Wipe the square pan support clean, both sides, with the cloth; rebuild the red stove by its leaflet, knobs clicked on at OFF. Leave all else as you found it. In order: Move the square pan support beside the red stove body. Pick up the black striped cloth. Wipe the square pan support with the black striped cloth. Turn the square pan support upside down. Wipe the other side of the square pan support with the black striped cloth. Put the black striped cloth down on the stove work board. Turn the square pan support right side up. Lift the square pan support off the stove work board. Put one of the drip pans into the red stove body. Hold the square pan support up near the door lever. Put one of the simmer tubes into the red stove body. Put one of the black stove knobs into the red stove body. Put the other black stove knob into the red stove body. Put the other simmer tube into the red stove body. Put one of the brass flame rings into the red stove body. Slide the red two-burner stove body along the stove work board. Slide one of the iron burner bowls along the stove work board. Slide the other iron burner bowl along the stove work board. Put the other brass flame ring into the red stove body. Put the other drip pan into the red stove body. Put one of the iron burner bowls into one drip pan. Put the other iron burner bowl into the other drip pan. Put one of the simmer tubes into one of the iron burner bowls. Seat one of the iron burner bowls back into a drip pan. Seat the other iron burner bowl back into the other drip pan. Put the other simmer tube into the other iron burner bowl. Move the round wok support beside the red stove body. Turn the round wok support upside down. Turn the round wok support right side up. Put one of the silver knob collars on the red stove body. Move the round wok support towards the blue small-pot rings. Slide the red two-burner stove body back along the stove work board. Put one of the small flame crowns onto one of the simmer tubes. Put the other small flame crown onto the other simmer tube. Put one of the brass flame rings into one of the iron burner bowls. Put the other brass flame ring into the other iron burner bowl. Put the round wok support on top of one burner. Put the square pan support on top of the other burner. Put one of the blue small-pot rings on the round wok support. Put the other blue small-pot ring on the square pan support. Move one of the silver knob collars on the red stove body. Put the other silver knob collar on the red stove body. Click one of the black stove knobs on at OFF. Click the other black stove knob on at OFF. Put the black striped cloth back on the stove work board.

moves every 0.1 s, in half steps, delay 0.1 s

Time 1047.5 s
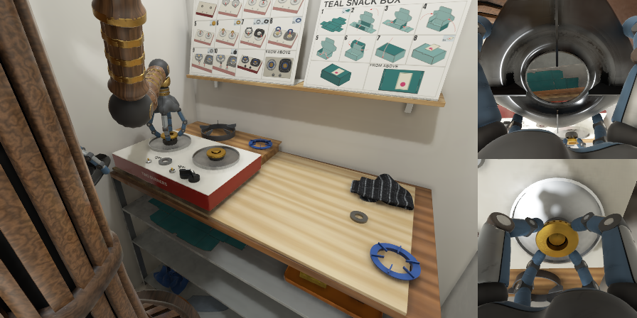C528 R417606507500600500484500599074t500454678i546500678m499547678r453500679e427546404 L359607413512598513401513495195t500626667i627500667m500373667r373500667e321526305

R501514497502500499500 Lt494458511
R501508497m500486495 Lt494458511
R501504497 Lt494458511
Lt494458511
Lt494458511
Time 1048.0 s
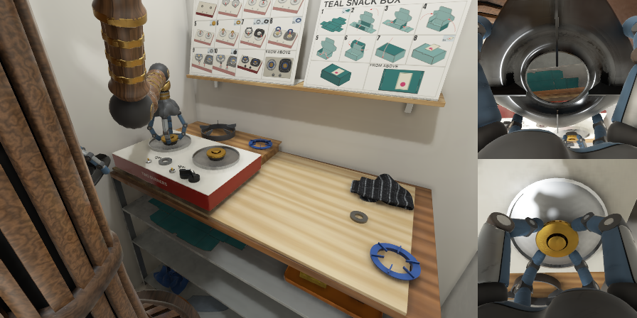C528 R417610507500600500484500599074t500454678i546500678m500547678r453500678e428547403 L359607413512598513401513495195t500626667i627500667m500373667r373500667e321526305

Lt494458511
Lt494458511
R502500499t500508498i489500497m500489497r512500497 Lt494458511
Rt500503499i496500499m500496499r505500499 Lt494458511
Rt500499500i501500500m500501500r499500500 Lt494458511
Rt500499500i501500500m500501500r499500500 Lt494458511
Rt500498500i501500500m500501500r498500500 Lt494458511
Rt500498500i502500500m500502500r498500500 Lt494458511
Rt500494500i505500500m500505500r495500500 Lt494458511
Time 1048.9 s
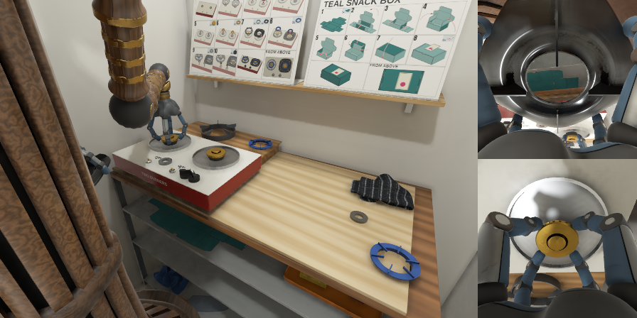C528 R417610507500600500484500599078t500451679i548500678m500549678r450500679e428546404 L359607413512598513401513495195t500626667i627500667m500373667r373500667e321526305

Rt500494500i507500500m500507500r495500500 Lt494458511
Rt500495500m500504500r496500500 Lt494458511
R501498497m500502500 Lt494458511
R501496497 Lt494458511
R501484497r499500500 Lt494458511
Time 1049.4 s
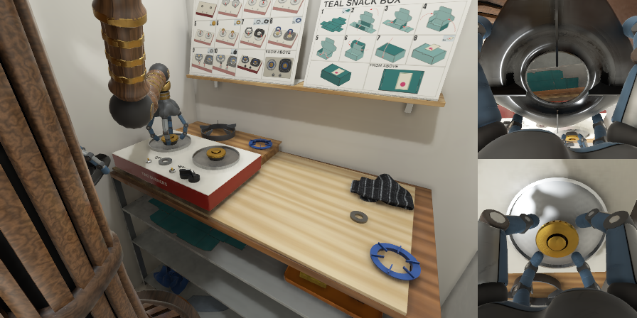C528 R417610507500600500484500599091t500445679i555500679m500555678r445500679e428547404 L359607413512598513401513495195t500626667i627500667m500373667r373500667e321526305

R501468497 Lt494458511
R501460497 Lt494458511
R502462499t500502500i498500500m500499500r502500500e486494507 Lt494458511
R508474503t500508500i493500500m500493500r508500500 Lt494458511
R515490508499498498500t500512500i489500500m500489500r512500500 Lt494458511
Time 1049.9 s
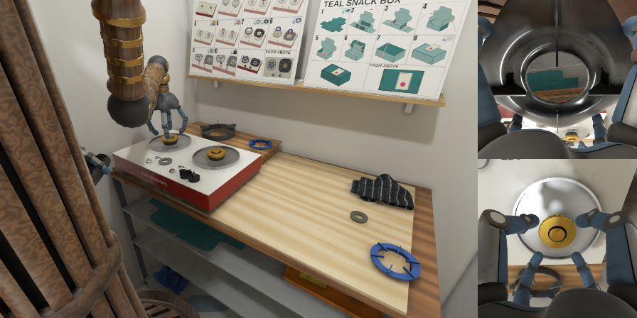C528 R417602507500600501484499599089t500446679i554500679m500555678r445500679e427546404 L359607413512598513401513495195t500626667i627500667m500373667r373500667e321526305

R532498515499496498500t500512500i489500500m500489500r512500500 Lt494458511
R543500523502496499500t500512500i489500500m500489500r512500500 Lt494458511
R558500529504496498500t500512500i489500500m500489500r512500500 Lt494458511
R565498534504494498500t500512500i489500500m500489500r513500500 Lt494458511
R566498536504494498500t500512500i488500500m500488500r513500500 Lt494458511
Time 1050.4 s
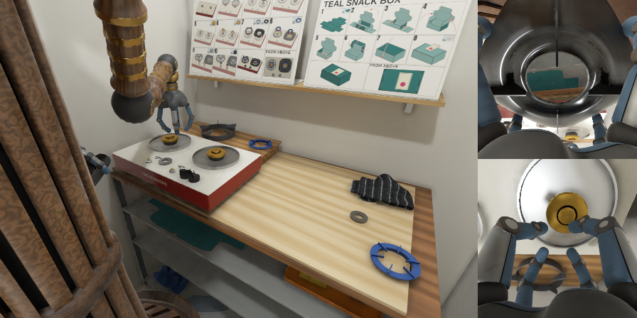C528 R428602514501600501480499598053t500466679i538500679m500538679r464500679e428545408 L359607413512598513401513495195t500626667i627500667m500373667r373500667e321526305

R566498536504494498500t500505500i489500500m500488500r506500500 Lt494458511
R566498536504494498500t500504500i495500500m500495500r506500499 Lt494458511
R566498536505494497500t500501500m500498500r502500500 Lt494458511
R565502534505494497500t500505498i495500497m500495497r508500497 Lt494458511
R562502533504494498500t500501500i498500500m500498500r501500500 Lt494458511
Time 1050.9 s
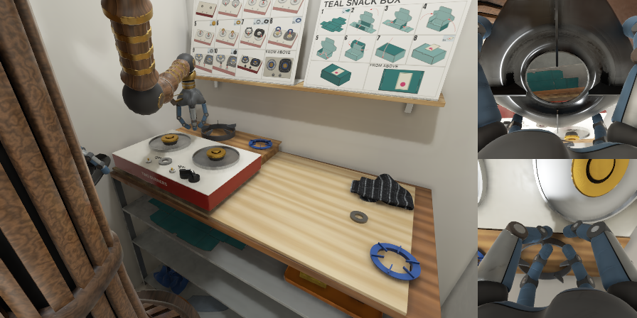C528 R446602524503600504475497597033t500475679i527500679m500527679r474500679e432541417 L359607413512598513401513495195t500626667i627500667m500373667r373500667e321526305

R557506532t500503499i495500498m500495498r505500498 Lt494458511
R550510528502498499500t500506497i491500496m500491496r509500496 Lt494458511
R543510523t500499501i500500501m500501501r498500501 Lt494458511
R535510516 Lt494458511
R523508511t500495502i505500503m500505503 Lt494458511
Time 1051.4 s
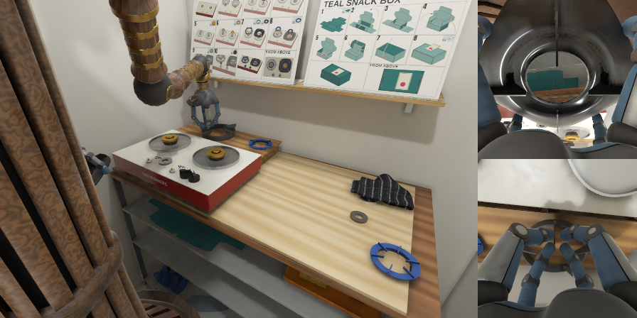C528 R459605532503600505472496596023t500478678i521500677m500521677r480500677e436537426 L359607413512598513401513495195t500626667i627500667m500373667r373500667e321526305

R514504506 Lt494458511
R508500503 Lt494458511
Lt494458511
Lt494458511
Lt494458511
R501500497 Lt494458511
R501504497500502500500 Lt494458511
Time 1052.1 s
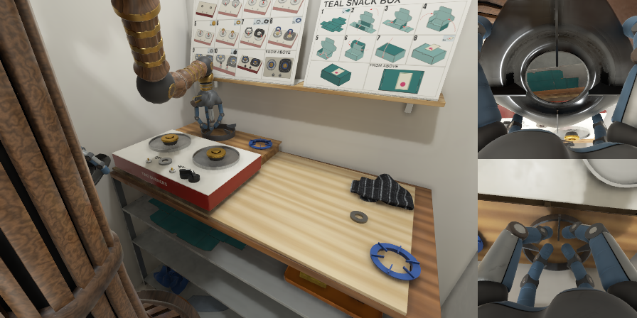C528 R462606534503600505472496596030t500475679i524500679m500524679r475500679e438536428 L359607413512598513401513495195t500626667i627500667m500373667r373500667e321526305

R499508498 Lt494458511
R498514501496504502500 Lt494458511
R498520501495506503500e498484521 Lt494458511
R499524503496504505500e498486521 Lt494458511
R500522500497502504500e504490516 Lt494458511
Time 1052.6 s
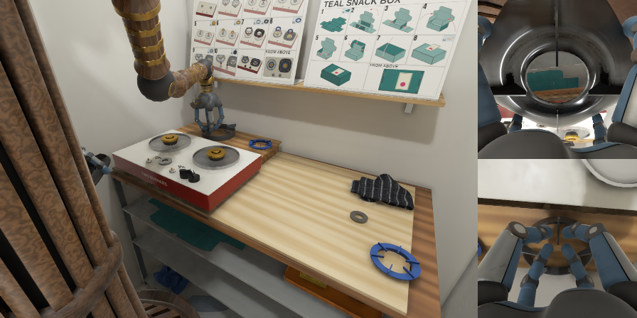C528 R462609534502600503475498597030t500475679i524500679m500524679r475500679e438535431 L359607413512598513401513495195t500626667i627500667m500373667r373500667e321526305

R502516499498500501500 Lt494458511
R502508499498500501500 Lt494458511
Lt494458511
Lt494458511
Rt500502500i498500500m500498500r502500500 Lt494458511
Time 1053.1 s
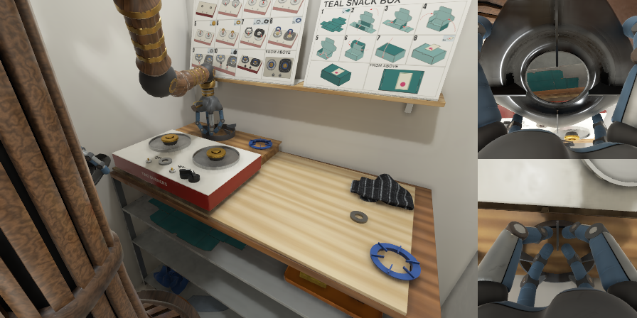C528 R462613535500600500476500597030t500475679i524500679m500525679r475500679e439533433 L359607413512598513401513495195t500626667i627500667m500373667r373500667e321525305

Rt500505500i495500500m500495500r505500500 Lt494458511
Lt494458511
Rt500499500i495500500m500495500r505500500 Lt494458511
Ri495500500m500495500r505500500 Lt494458511
Ri495500500m500495500r505500500 Lt494458511
Ri494500500m500495500r506500500 Lt494458511
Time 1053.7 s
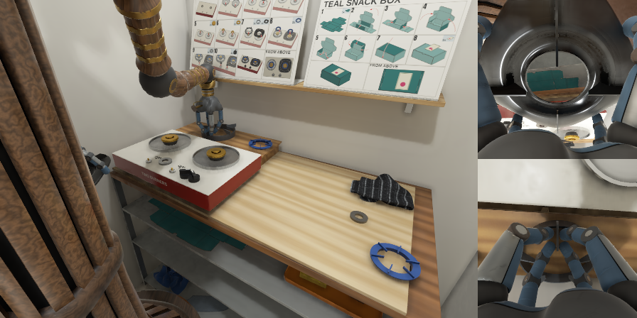C528 R462613535500600500476500597021t500477679i518500679m500518679r482500679e439533433 L359607413512598513401513495195t500626667i627500667m500373667r373500667e321525305

Ri494500500m500494500r506500500 Lt494458511
Ri494500499m500497499r506500499 Lt494458511
R501500497t500505497i490500494m500491494r510500494 Lt494458511
Rt500520488i470499477m500470478r530501477 Lt494458511
Rt500532478i455499459m500455460r546501458 Lt494458511
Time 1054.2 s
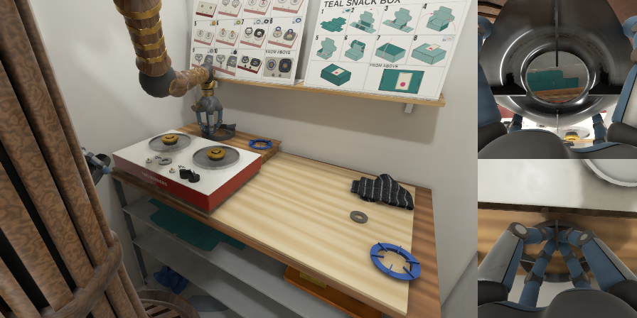C528 R462614535500600500476500597013t500480677i511501678m500512678r488498679e439533433 L359607413512598513401513495195t500626667i627500667m500373667r373500667e321525305

Rt500530477i452500452m500453454r549503451 Lt494458511i433500513
Rt500524483i457501460m500458462r544504460 Lt494458511
Rt500521486i460501465m499462467r540504466 Lt494458511
Rr540504465 Lt494458511i433499513
R501496497t500517489i464501470m499466472r536504471 Lt494458511
R501492497502500499500r536505471 Lt494458511
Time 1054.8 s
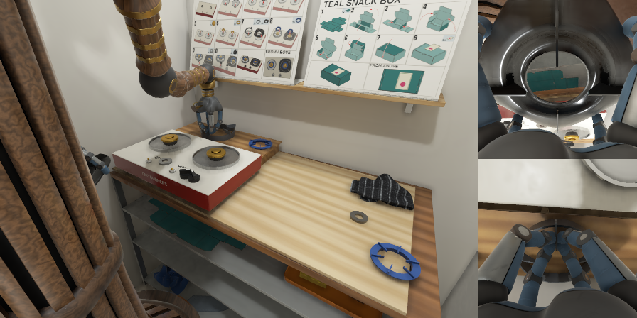C528 R462614535500600500476500597004t500486674i510500677m500509676r490496677e439533433 L359607413512598513401513495195t500626667i627500667m500373668r373500667e321525305

R498486496504500498500 Lt494458511
R497474495505500497500 Lt494458511
R496464493506500495500 Lt494458511
R491456487508498494500t500519487i462501467m500463469r538505467 Lt494458511
R481448480509496495500t500522484i458501461m500459463r542505462 Lt494458511
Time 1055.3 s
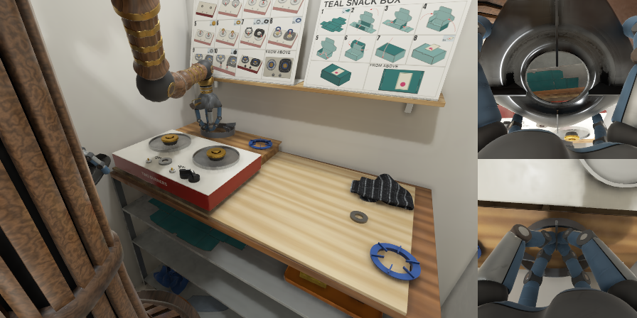C528 R461608534503600504475497597004t500486674i510500677m500510676r490496677e437535430 L359607413512598513401513495195t500626667i627500667m500373667r373500667e321525305

R471448474507494496500t500525481i454501455m500456457r546505456 Lt494458511
R463452467505492497500t500526480i453501452m500454454r547505453 Lt494458511
R456464457504492498500i453501454 Lt494458511
R449472452502490499500 Lt494458511
R441482447500490500500 Lt494458511
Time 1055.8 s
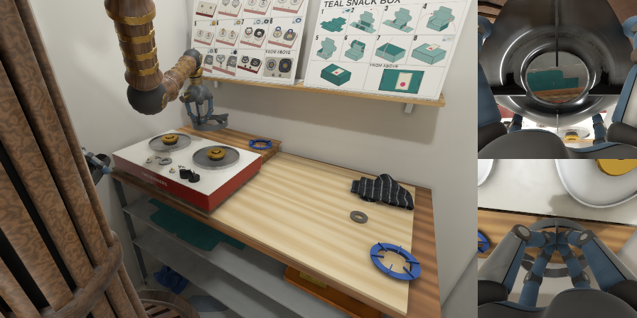C528 R451597525505599509469492595003t500487673i509500677m500509676r490496677e434542418 L359607413512598513401513495195t500626667i627500667m500373667r373500667e321525305

R437490442500490500500 Lt494458511
R435496439500492500500 Lt494458511
R435496439500492500500e497520450 Lt494458511
R435498439498490501500 Lt494458511
R433498440498490501500t500525481i453501453r547506453 Lt494458511
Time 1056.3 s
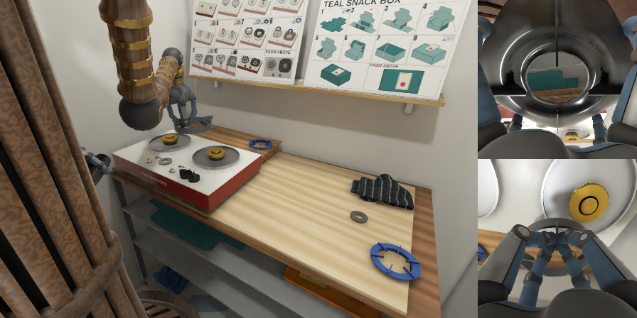C528 R434595510504599509461493592003t500487673i509500677m500509676r490496677e434548403 L359607413512598513401513495195t500626667i627500667m500373667r373500667e321526305

R435498439498490501500 Lt494458511
R436498441498492501500 Lt494458511
R442498444500492500500 Lt494458511
R450496454500492500500 Lt494458511
R465496466 Lt494458511
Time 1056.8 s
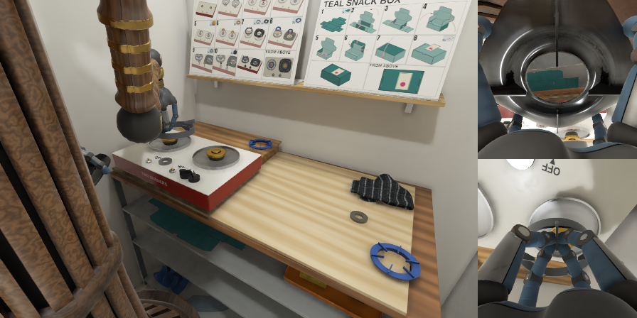C528 R417595495503600508453494588003t500487673i509500677m500510676r490497677e436552392 L359607413512598513401513495195t500626667i627500667m500373667r373500667e321526305

R477498478500498500500 Lt494458511
R492498488500498500500 Lt494458511
Rt500524482m500454453r547507452 Lt494458511
R502496499 Lt494458511
Lt494458511
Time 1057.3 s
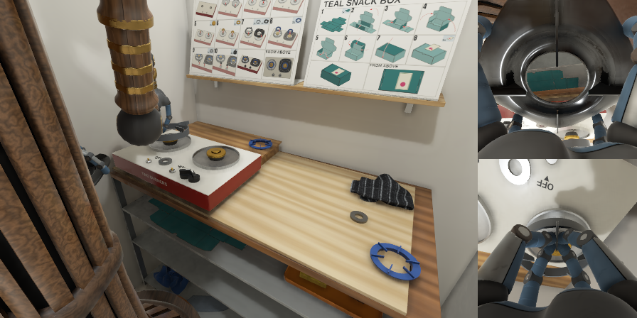C528 R412595491503600507451495587003t500487673i509500677m500510676r490497677e437553389 L359607413512598513401513495195t500626667i627500667m500373667r373500667e321526305

Lt494458511
R501498497504500500500 Lt494458511
R501502497 Lt494458511
R499508498507500501500 Lt494458511
R499512498509500500500 Lt494458511
R499516498509500500500t500523483m500453453r547508453 Lt494458511
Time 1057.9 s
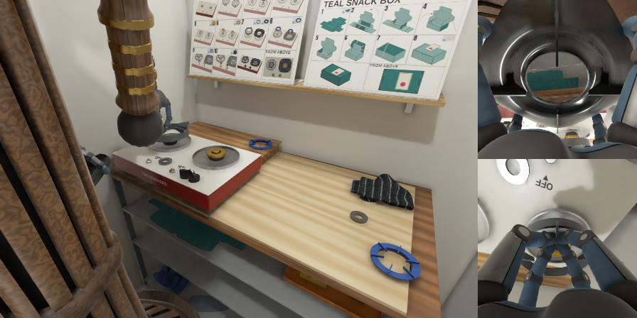C528 R412597491502600510451493587003t500487673i509500677m500510676r490497677e438553388 L359607413512598513401513495195t500626667i627500667m500373667r373500667e321526305

R499520498507500501500 Lt494458511
R499520498505500502500 Lt494458511
R501518497 Lt494458511
R501516497 Lt494458511
R501514497 Lt494458511
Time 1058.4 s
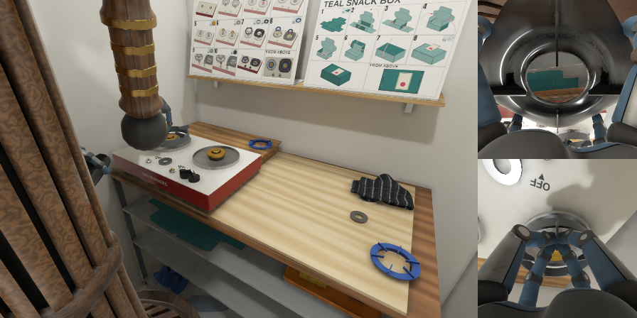C528 R412602492501599514452489587003t500487673i509500677m500510676r490497677e441554385 L359607413512598513401513495195t500626667i627500667m500373667r373500667e321526305

R501512497 Lt494458511
R501508497 Lt494458511
R501504497 Lt494458511
Rt500522484m500453452 Lt494458511
R502498499 Lt494458511
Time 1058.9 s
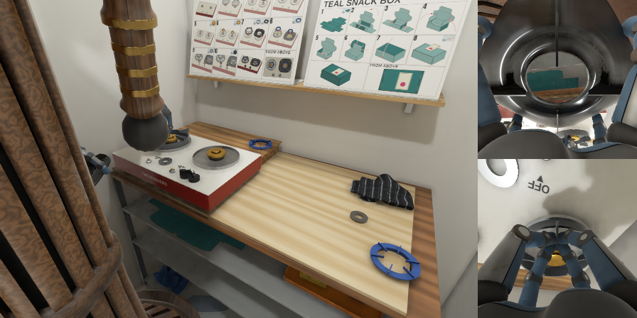C528 R412606492501599514452489587003t500487673i509500677m500510676r490497677e442554384 L359607413512598513401513495195t500626667i627500667m500373667r373500667e321526305

Lt494458511
Lt494458511
R501496497 Lt494458511
Lt494458511
Lt494458511
R501498497 Lt494458511
Ri453501452m501453451r547509452 Lt494458511
R501500497t500518488i459501464m501459463r542506462 Lt494458511
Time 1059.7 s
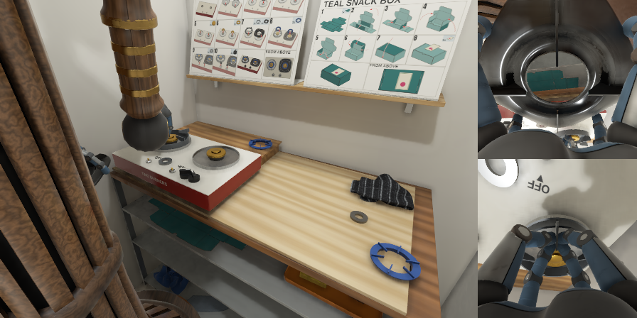C528 R412607492501599514452489587003t500487673i509500677m500510676r490497677e442554384 L359607413512598513401513495195t500626667i627500667m500373667r373500667e321526305

Rt500507496i482500489m500482489r518504489 Lt494458511
Rt500499500i500501500m499500500r499500500 Lt494458511
Ri501500500m500501500 Lt494458511
Rt500499499i501500499m500501499r499500499 Lt494458511
Rt500499499i501500499m500501499r499501499 Lt494458511
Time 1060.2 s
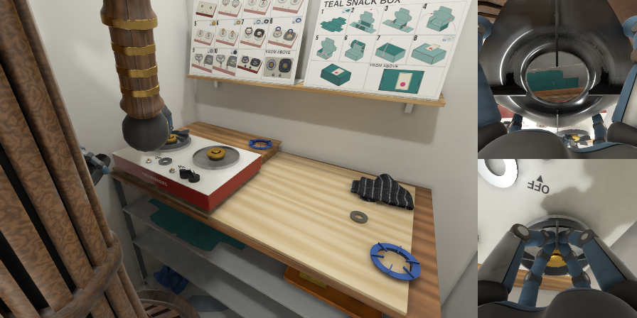C528 R412607492501599514452488587008t500485674i512501678m500512678r488496678e442554384 L359607413512598513401513495195t500626667i627500667m500373667r373500667e321526305

Rt500495500i504500499m500504499r495501499 Lt494458511
Rt500490503i511499500m500509500r488503500 Lt494458511
Rt500489504i513499501m500510501r487503501 Lt494458511
Rt500494504i508499502r492502502 Lt494458511
Rm500504502 Lt494458511
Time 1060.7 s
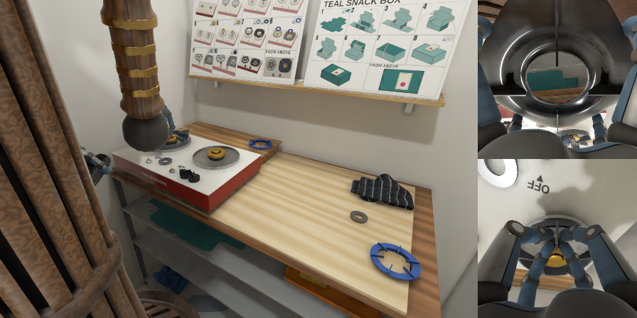C528 R412607492502599514451488587026t500475676i521500677m500520677r478499677e443554384 L359607413512598513401513495195t500626667i627500667m500373667r373500667e321526305

Rt500497502m500502501r499501501 Lt494458511
Rt500500501i497500499m500497499r504501499 Lt494458511
Rt500509496i484500492m500483492r517501492 Lt494458511
Rt500517491i474500484m500473484r527500484 Lt494458511
R501486497t500498501i506500502m500506502r495500502 Lt494458511
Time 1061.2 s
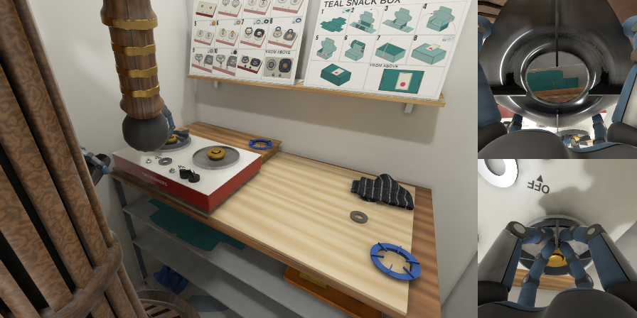C528 R412607492502599514451488587015t500480676i515500674m500514674r484500675e442554384 L359607413512598513401513495195t500626667i627500667m500373667r373500667e321526305

R501468497t500491506i514500507m499515507r487501506 Lt494458511
R501458497t500489507i516500508m499517508r485502507 Lt494458511
R504462498t500494502i509500503m500510503r491501503 Lt494458511
R512476496t500492500i509500500m500509500r491500500 Lt494458511
R525488496500504500500t500488499i512500499m500511499r489500499 Lt494458511
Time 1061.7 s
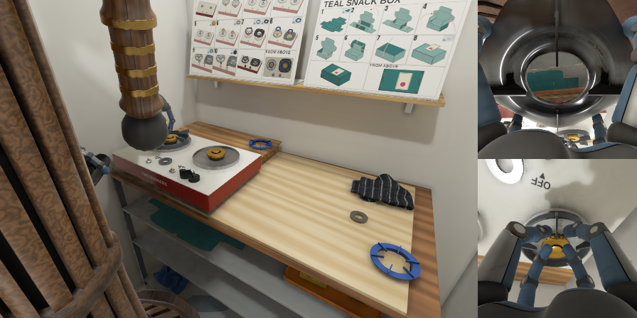C528 R412599492501599515451488587036t500473680i528500680m500528680r472500680e442554385 L359607413512598513401513495195t500626667i627500667m500373667r373500667e321526305

R547492492499506498500t500485499i515500499m500515499r485500499 Lt494458511
R569490490499508498500t500483500i517500500m500517500r483500500 Lt494458511r562500512
R589486486499510498500t500483500i518500500m500518500r482500500 Lt494458511
R602484484499512498500t500483500i519500500m500519500r481500500 Lt494458511
R607486481499512498500t500483500i519500500m500519500r481500500 Lt494458511
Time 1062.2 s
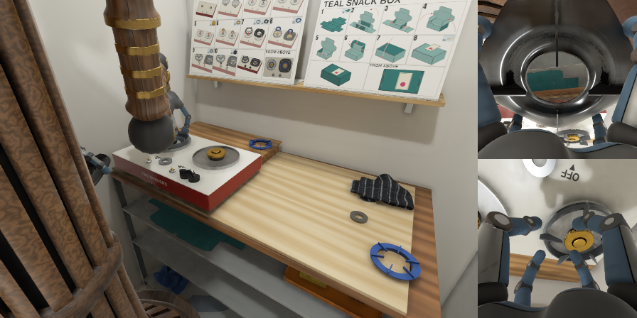C528 R429596489504599514457489590083t500448679i551500679m500551679r449500679e447555382 L359607413512598513401513495195t500626667i627500667m500373668r373500667e321526305

R608488478499512498500t500484500i518500500m500518500r482500500 Lt494458511
R605492473499512498500t500489500 Lt494458511
R605496469499512498500i506500500m500506500 Lt494458511
R603500465497510499500 Lt494458511
R602502462498510501500 Lt494458511
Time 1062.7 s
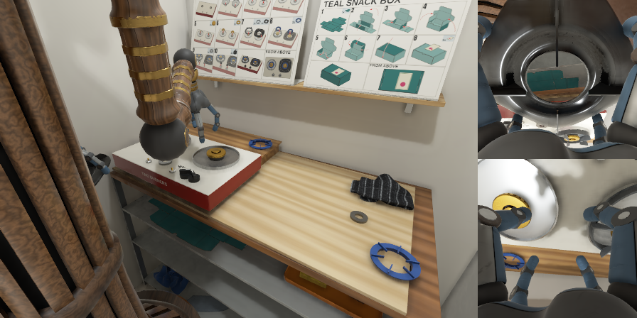C528 R458594482506599512468490594122t500429679i571500679m500571679r429500679e456556376 L359607413512598513401513495195t500626667i627500667m500373668r373500667e321526305

R601502460498512501500 Lt494458511
R602502459497512499500e533500472 Lt494458511
R602504459497510499500e528498476 Lt494458511
R602502462498510501500e520498481 Lt494458511
R603502461498512501500 L505494502500502500500t494458511
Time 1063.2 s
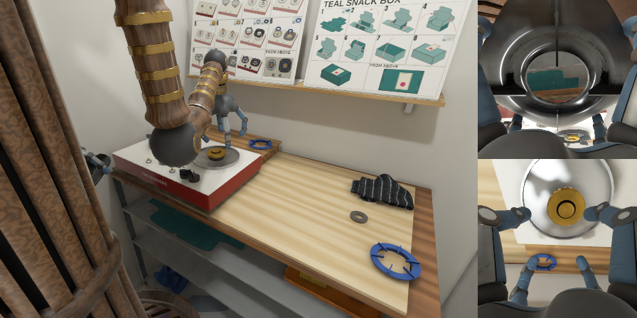C528 R486595472506599510477492597122t500429679i571500679m500571679r429500679e464556368 L359607413512598513401513495195t500626667i627500667m500373668r373500667e321526305

R601502460497512499500 L517490507500504500500t494458511
R600504458497512499500 L532482515499510503500t494458511
R598506459498510501500 L548474523499514503500t494458511
R595508454498510501500 L563470531497516504500t494458511
R593512448497512499500 L575470536496518502500t494458511
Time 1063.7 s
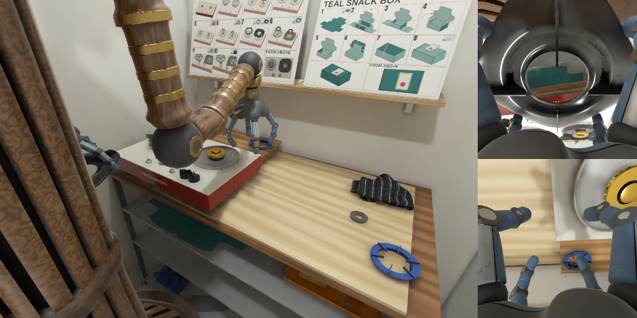C528 R514597461504600507487493599122t500429679i571500679m500571679r429500679e465556367 L367603417511599511401511503195t500626667i627500667m500373668r373500667e321531311

R589516441497512499500 L580474538496518502500t494458511
R584520435498512501500 L584482538497518504500t494458511
R582522431498512501500 L590488539497518504500t494458511
R581522430497512499500 L593494538496516502500t494458511e538548600
R579522430497512499500 L594496539498516501500t494458511
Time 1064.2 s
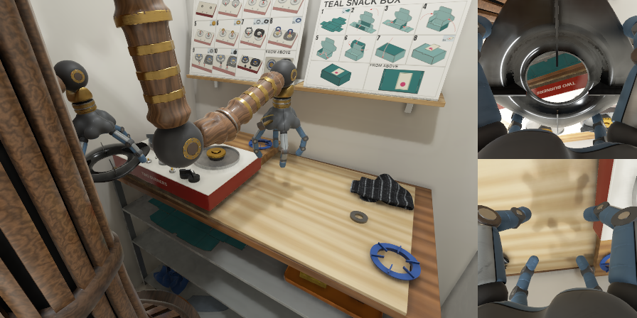C528 R538602444503600505498495600122t500429679i571500679m500571679r429500679e465556367 L391598428508599507402507520195t500626667i627500667m500373668r373500667e327546335

R578522433496512502500 L593496538498516501500t494458511
R575520435496510502500e479496587 L588496536498516501500t494458511
R572518439496510500500e487490597 L584498536498514501500t494458511
R573518436495512498500e498482606 L584498536498514501500t494458511
R575518432497512499500e514470616 L589496538498514501500t494458511r561499512
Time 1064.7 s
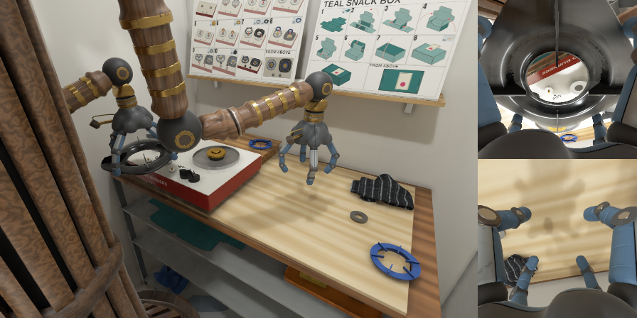C528 R559609426501600503509497600122t500429679i571500679m500571679r429500679e462555384 L416598438506600504406504533195t500626667i627500667m500373668r373500667e337555364

R573520427497510499500e534470593 L592496539496514502500t494458511
R567518421495510498500e548478550 L592498539496514502500t494458511r562499512
R561514413496510497500e550488519 L586498537498514501500t494458511
R556510406498510496500 L579498536499512498500t494458511
R551510402498510496500 L572500535499510498500t494458511
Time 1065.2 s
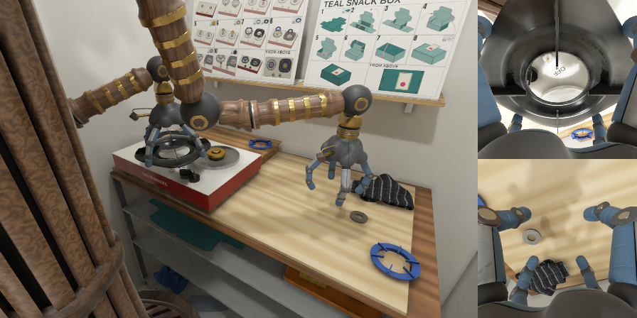C528 R577614405499600501518499598122t500429679i571500679m500571679r429500679e472549404 L440598449501600502411501545195t500626667i627500667m500373667r373500667e349555397

R547510402499508498500 L568502537499508498500t494458511
R547510402499508498500 L567504538499508498500t494458511
R548510401498508496500e563482497 L565504539499508498500t494458511
R549510403498508496500 L564502537499508498500t494458511
R547510404499510498500 L564502537499506498500t494458511
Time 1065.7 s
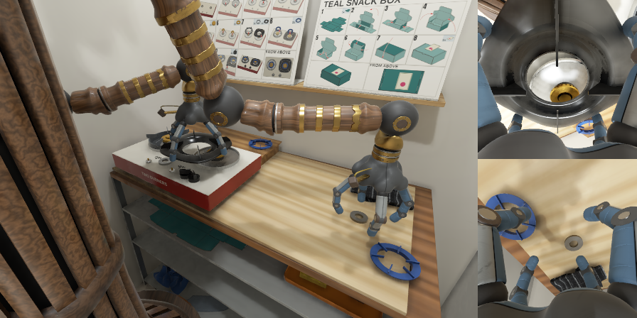C528 R591618378500600501525499597122t500429679i571500679m500571679r429500679e488545402 L459600459500600501415499552195t500626667i627500667m500373667r373500667e362547418

R545514407499508498500 L560502534499506498500t494458511
R540518416498506496500 L553502529499506498500t494458511r561500512
R532522434496506497500 L538500521t494458511
R520524456 L524498512501502497500t494458511
R510520475499502498500 L510498506501502497500t494458511r562499512
